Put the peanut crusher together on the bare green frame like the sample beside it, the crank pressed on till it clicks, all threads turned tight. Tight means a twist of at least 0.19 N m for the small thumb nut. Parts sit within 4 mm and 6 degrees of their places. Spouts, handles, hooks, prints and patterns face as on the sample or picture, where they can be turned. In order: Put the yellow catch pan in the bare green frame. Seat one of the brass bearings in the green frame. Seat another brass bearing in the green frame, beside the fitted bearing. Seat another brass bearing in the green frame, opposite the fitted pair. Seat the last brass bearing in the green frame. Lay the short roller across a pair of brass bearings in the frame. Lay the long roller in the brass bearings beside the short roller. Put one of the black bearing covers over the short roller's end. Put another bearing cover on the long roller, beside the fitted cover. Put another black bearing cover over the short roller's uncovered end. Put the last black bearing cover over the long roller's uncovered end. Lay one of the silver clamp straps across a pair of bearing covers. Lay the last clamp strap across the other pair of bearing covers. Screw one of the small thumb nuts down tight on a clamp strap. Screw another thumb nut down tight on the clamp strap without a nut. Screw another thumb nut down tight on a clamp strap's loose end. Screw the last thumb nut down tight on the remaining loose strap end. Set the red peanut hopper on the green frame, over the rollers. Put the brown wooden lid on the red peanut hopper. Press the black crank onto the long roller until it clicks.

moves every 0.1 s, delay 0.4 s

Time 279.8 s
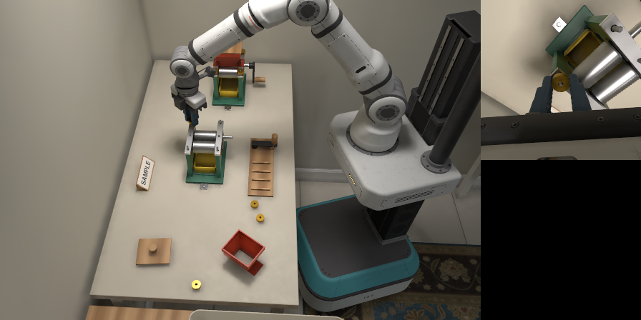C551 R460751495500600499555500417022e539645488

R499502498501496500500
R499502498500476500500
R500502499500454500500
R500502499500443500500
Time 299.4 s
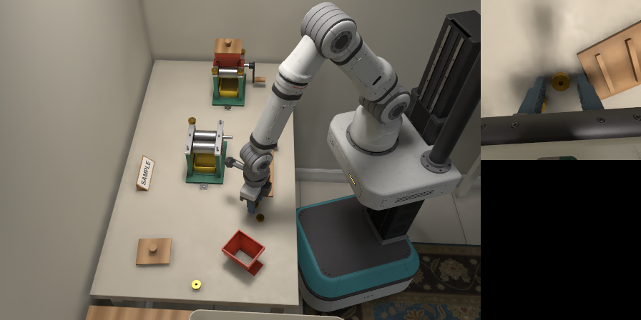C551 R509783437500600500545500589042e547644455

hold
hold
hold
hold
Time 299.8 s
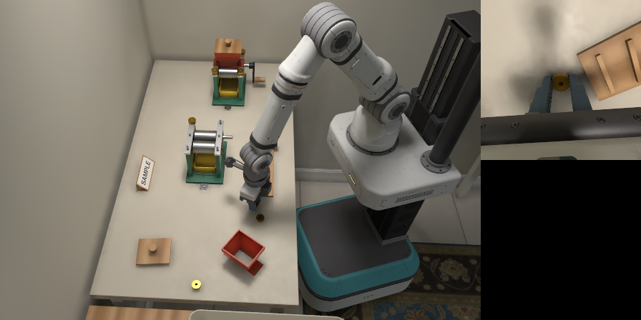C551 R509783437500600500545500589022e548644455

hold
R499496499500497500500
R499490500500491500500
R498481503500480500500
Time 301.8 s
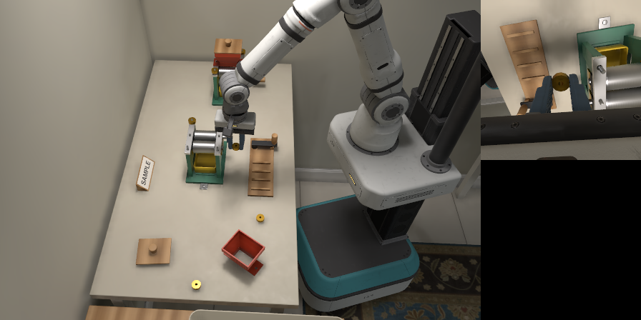C551 R493749471500600500400500497022e563630479

R484496530500459500500
R487500525500466500500
R491504518501473500500
R494506510501483501500
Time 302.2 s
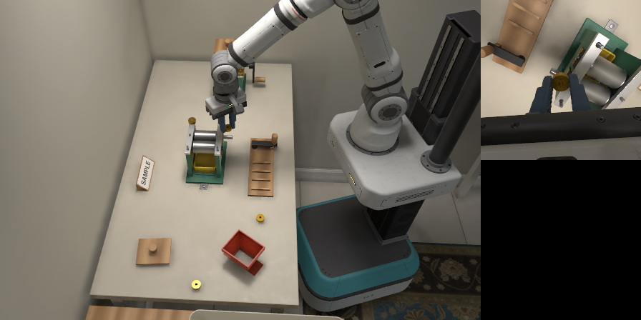C551 R486744487500600499428500431022e561631484

R496506504500491501500
R499504500500495500500
hold
hold
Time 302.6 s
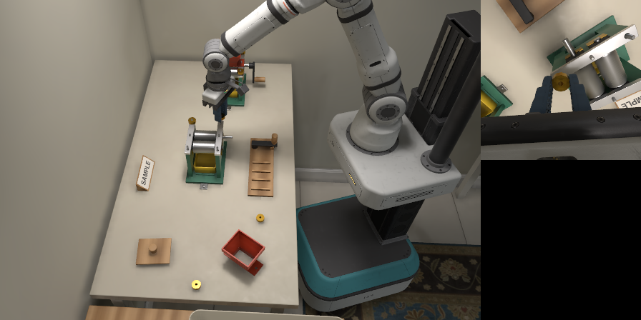C551 R482745494500600500455500411022e558633487

hold
R499502499
hold
hold
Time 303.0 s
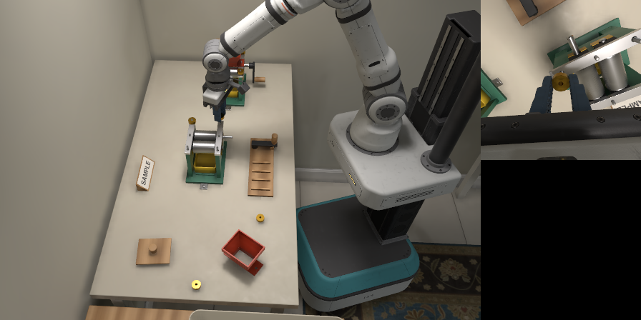C551 R482745494500600500458500409022e557633487

hold
R500504497
R499507496
R499508497
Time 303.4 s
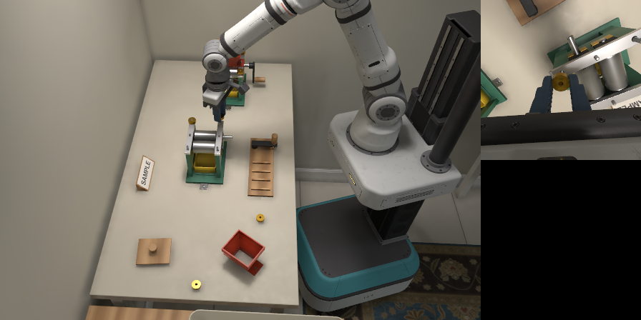C551 R482746495500600500458500409022e557633487

R499508499
R500508499
R499507498
R499506498
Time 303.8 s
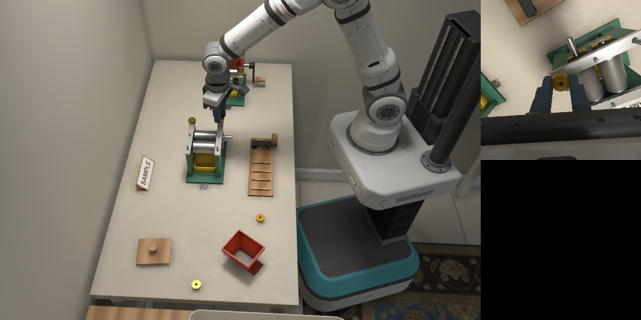C551 R482747494500600500458500409022e556633487

R499506499
hold
hold
R499503498500523500500
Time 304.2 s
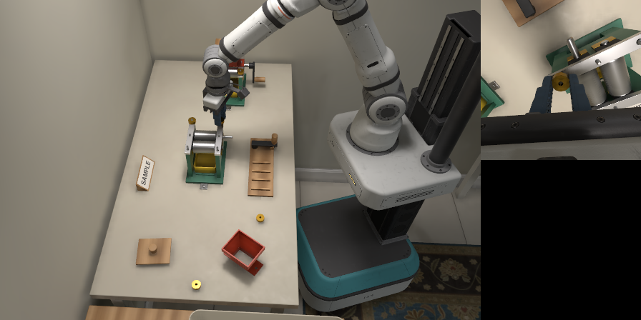C551 R482750494500600500458500409022e555634487

R499503498500547500500
R499503498501557500500
R499503498501558500500
R499503498501558500500
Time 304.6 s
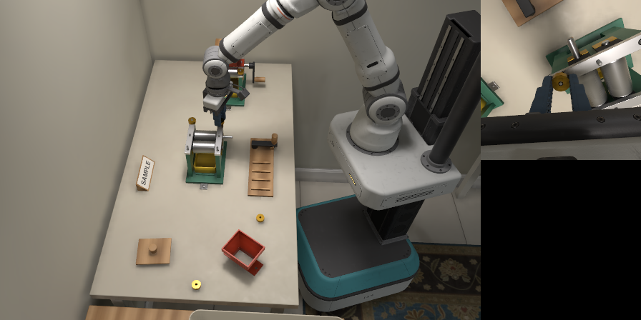C551 R482750494500600500447500415022e555634487

R499503498500559500500
R499503498500559500500
R499503498501558499500
R499503498501558499500
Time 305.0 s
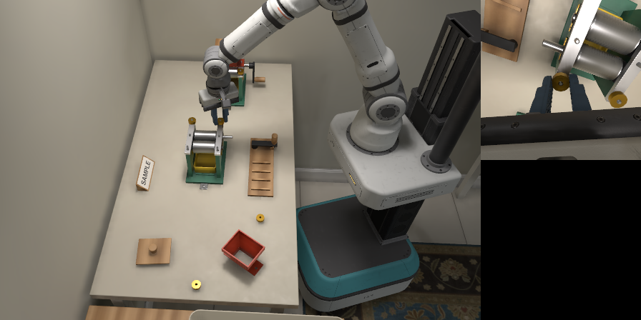C551 R482750494500600500401500483022e555634487

R498503498501559500500
R498502498501559500500
R498502498501558500500
R498502498501558500500
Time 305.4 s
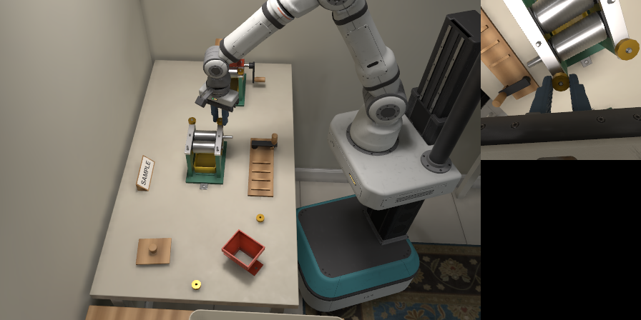C551 R482750494500600500430500571022e555634487

R498502498501558500500
R498502499501558500500
R498502499501559500500
R498502499501559500500
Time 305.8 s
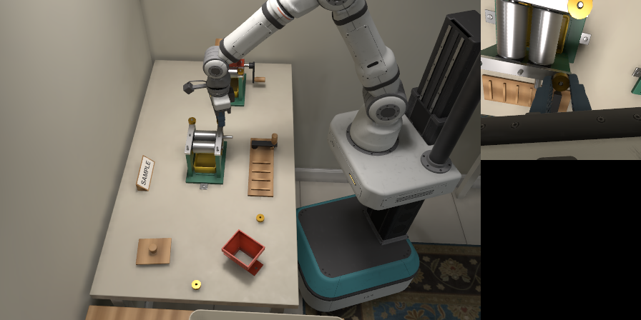C551 R483750494500600500497500600022e555634487

R498502499501558500500
R498502499501558500500
R499502499501559499500
R499502499501559499500
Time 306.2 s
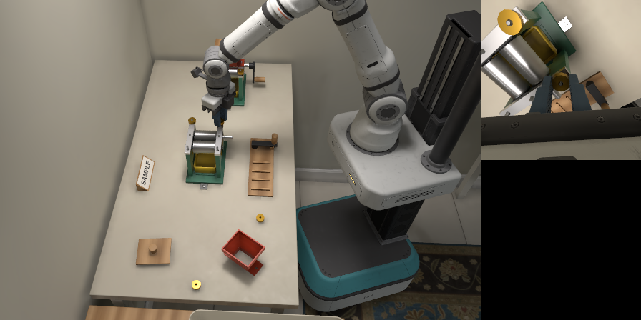C551 R482750494500600499580501560022e555634487

R499502499501558499500
R499502499501558499500
R499502499501558499500
R499502499501558499500
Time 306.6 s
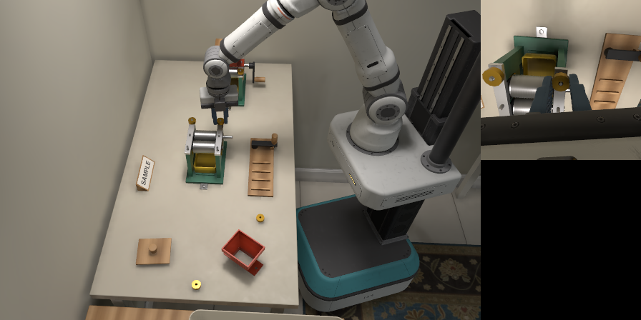C551 R482750494499600499599500489022e555634487

R499502499501554499510
R499502499501534499500
hold
hold
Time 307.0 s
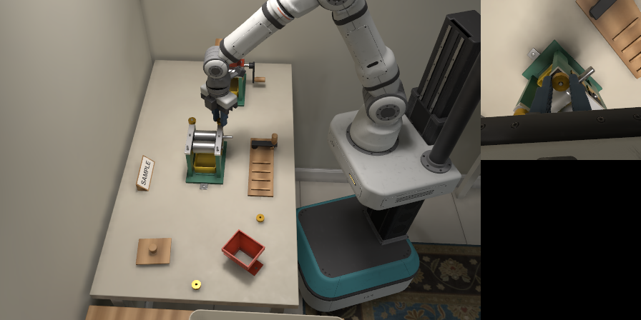C551 R482750494499600500557500418022e555634487

R500501499500496500500
R500501499500477500500
R500502498500456500500
R499502498500445500500
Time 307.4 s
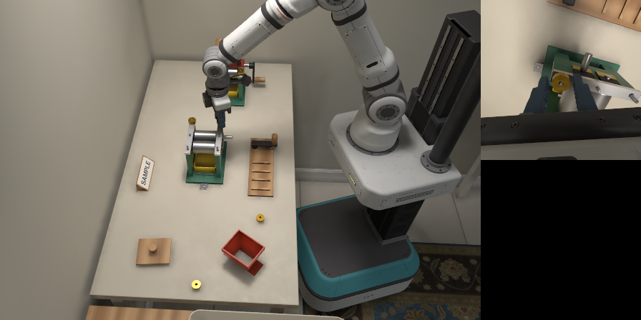C551 R482751494500600500530500405032e554635487

R499502499500443500500
R499501499499443500500
R500501498499443500500
R499501498500442500500
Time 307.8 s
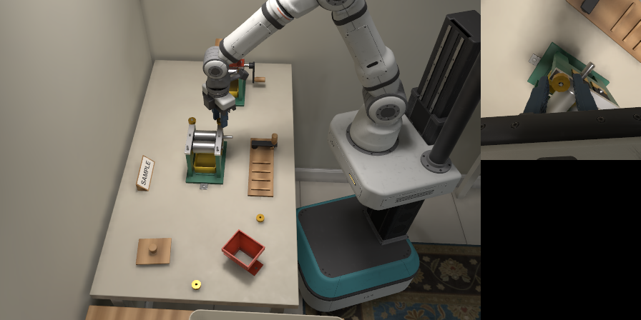C551 R482751494500600500575500434032e554634487

R499502499500442500500
R499502499500443500500
R500501499500443500500
R500501498500443499500
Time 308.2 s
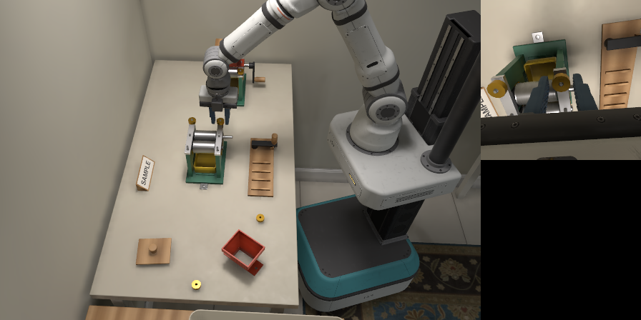C551 R482751494500600500599500512032e555634487

R499501498500443499500
R499502499500443500500
R500502499500443500500
R500501499500443500500
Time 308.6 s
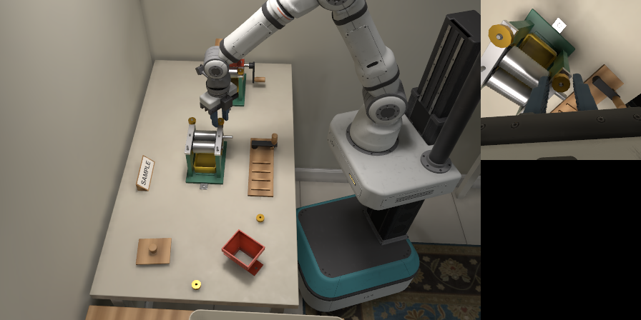C551 R482750494500600500557500582032e555634487

R499501498499443500500
R499502498499443500500
R499502499500443500500
R499502499500443500500
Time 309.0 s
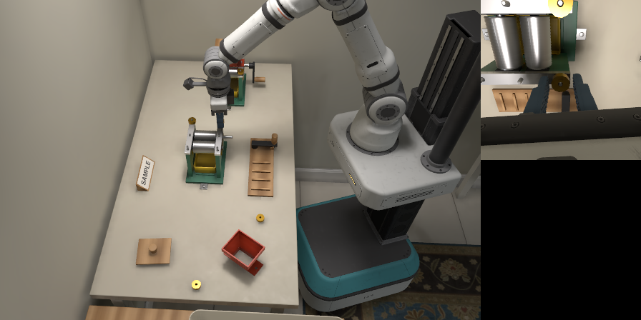C551 R482751494500600500476500597032e555634487

R499501498500443500500
R500501498500443500500
R499501498500442500500
R499502499500443500500
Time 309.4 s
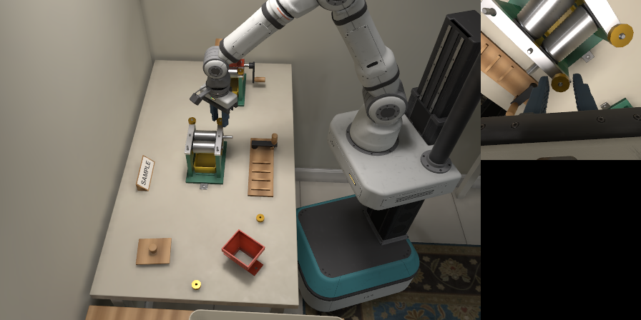C551 R482751494500600500407500537032e554634487

R499502499500443500500
R500501499500443500500
R500501499500447500468
R499502499500466500500
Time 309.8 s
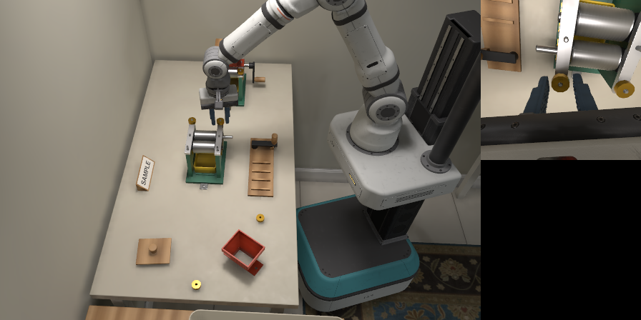C551 R482751494500600500407500465032e554634487

R499502498
R499501498500498500500
hold
hold
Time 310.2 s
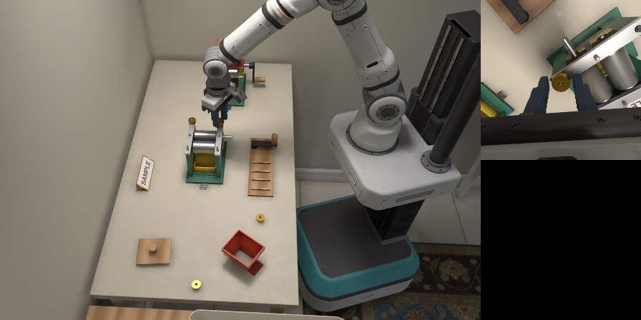C551 R482751494500600500452500412027e554634487

hold
hold
hold
R500501498500524500500
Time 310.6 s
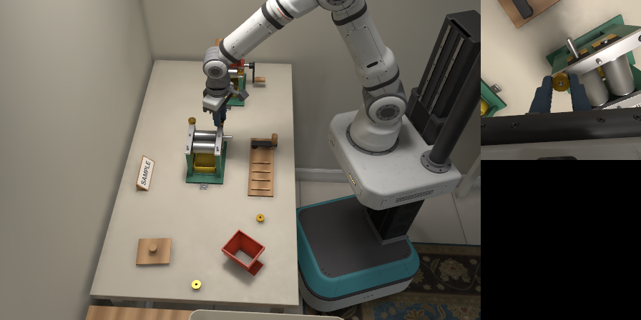C551 R482751494500600500454500411023e554634487

R500501498500547500500
R500501498500557500500
R499501498500558500500
R499501498500558500500
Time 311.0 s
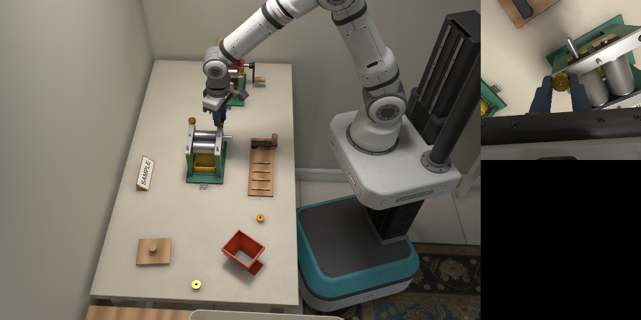C551 R482751494500600500443500418023e554634487

R499501498501558500500
R499501498501558500500
R499501498500557500500
R499501498500558500500
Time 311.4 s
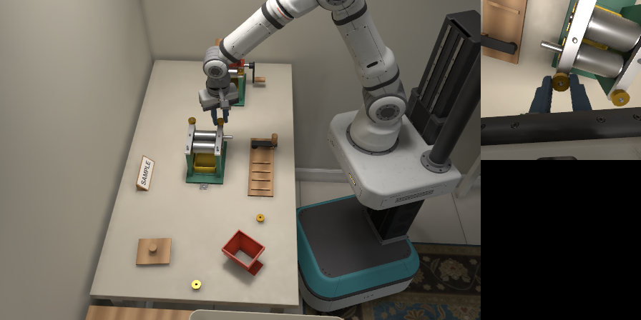C551 R482751494500600500401500488023e554634487

R498501498501558500500
R498501498501557500500
R498501498500557500500
R498501498500557500500
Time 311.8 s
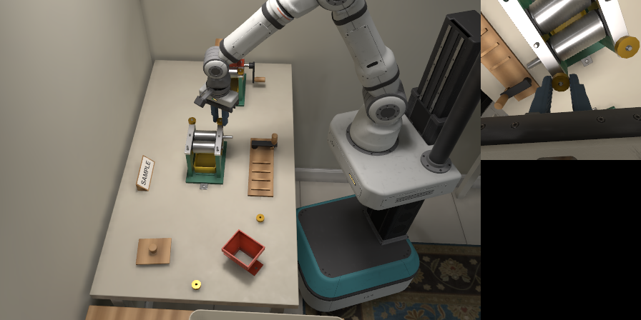C551 R482751494500600500425500566023e554634487

R499501499500557500500
R499501499501558500500
R499501499501558500500
R499501499501557500500
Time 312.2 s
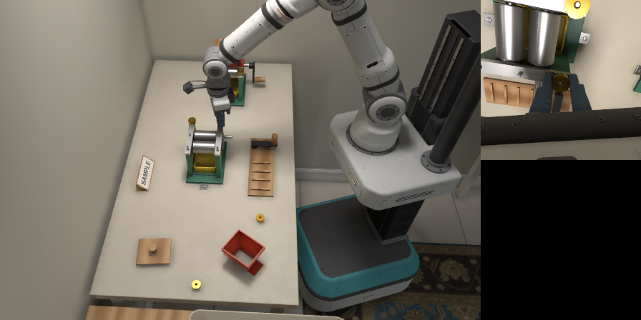C551 R482751494500600500500500600022e554634487

R499501499501557500500
R499501499501557500500
R499501499501557500500
R499501499501557500500
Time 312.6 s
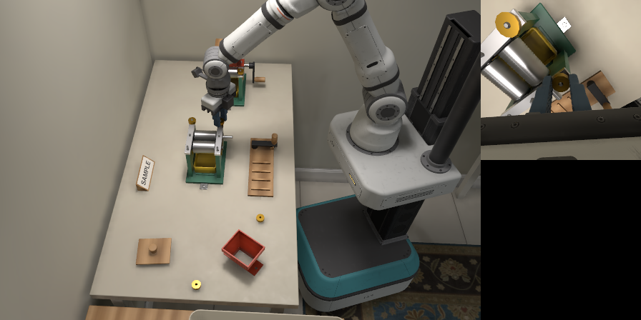C551 R482751494500600500575500566022e554634487

R499501499501557500500
R499501499501557500500
R499501499501558500500
R499501499501558500500
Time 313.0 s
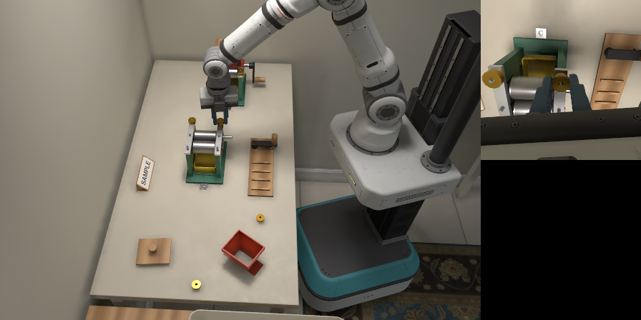C551 R482751494500600500599500488022e555634487

R499501499501553500510
R499501499501533500500
R499501499501513500500
hold
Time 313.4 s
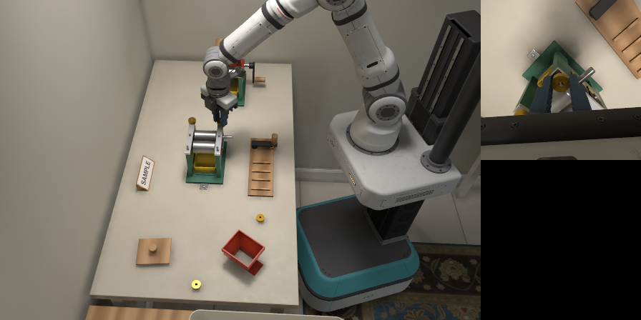C551 R482751494500600500548500412022e554634487

R500502498500496500500
R500502498500475500500
R499502499500453499500
R499501499500443499500
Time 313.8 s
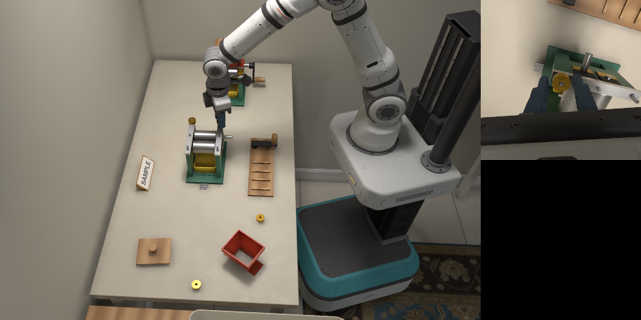C551 R482751494500600500530500405032e554634487

R499502498499442500500
R500501498499441500500
R500501499500441500500
R499502499500441500500
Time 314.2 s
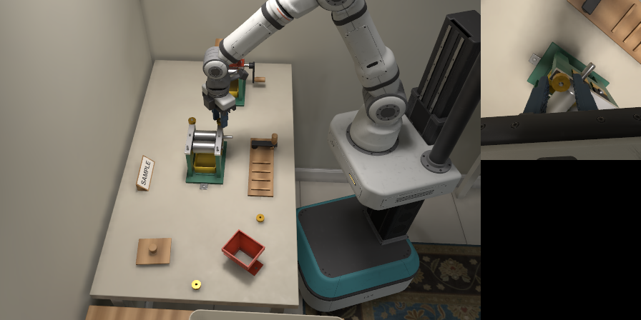C551 R482751494500600500583500444032e554635487

R499502498500441500500
R499501499500441500500
R499501499500441500500
R500502499499441499500
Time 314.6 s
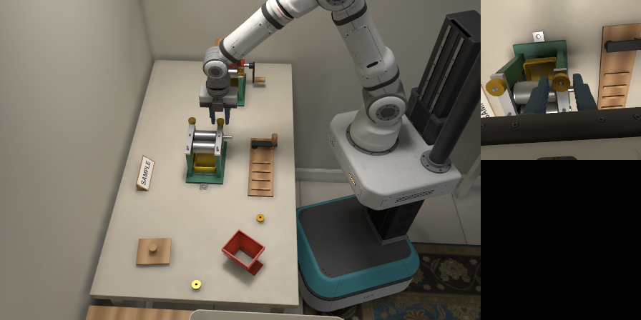C551 R482751494500600500599500516032e554634487

R500502498500441499500
R499501498500441500500
R499501498500441500500
R499501499500441500500
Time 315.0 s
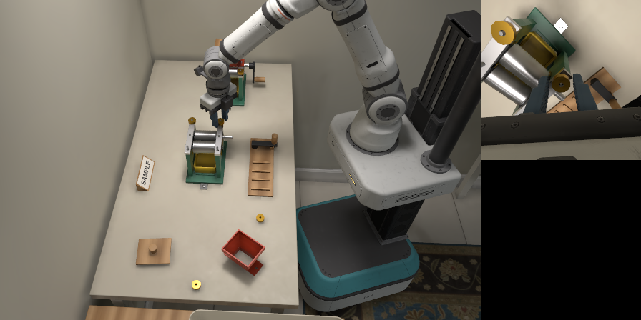C551 R482751494500600500551500586032e554634487

R499502499500441500500
R500502499499441500500
R500502499500441499500
R499501498500441500500
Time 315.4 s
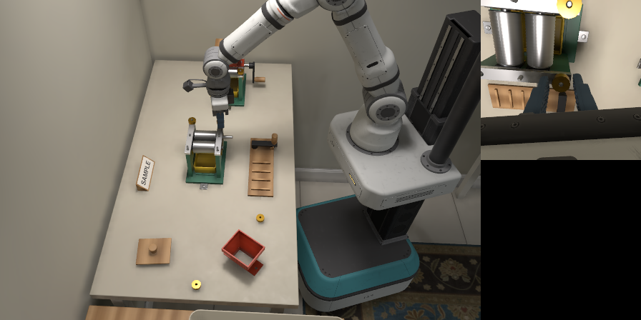C551 R482751494500600500467500594032e554634487

R499501498500441500500
R500501499500441500500
R500501499500441500500
R499502498499441500500
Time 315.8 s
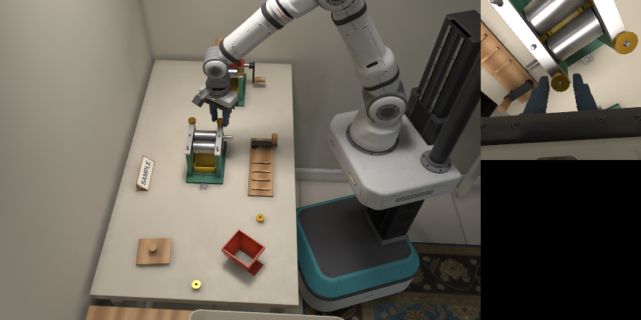C551 R482751494500600500406500535032e554634487

R499502498499445500468
R499502499500466500500
R499501499501487500500
hold
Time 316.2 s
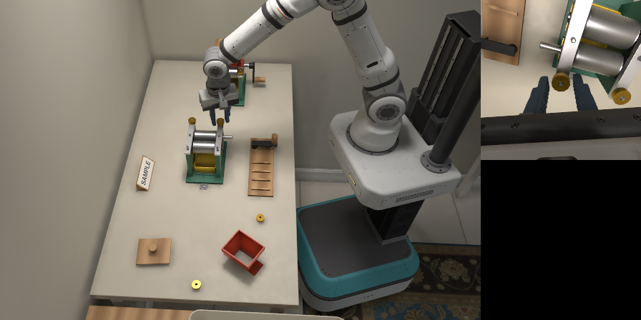C551 R482751494500600500413500451032e554634487

hold
hold
hold
hold
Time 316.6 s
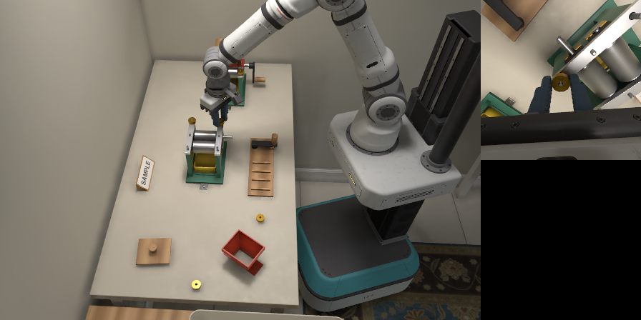C551 R482751494500600500433500426024e554634487

R499501498500523500500
R499501498500545500500
R499501498500554500500
R499501498501555500500
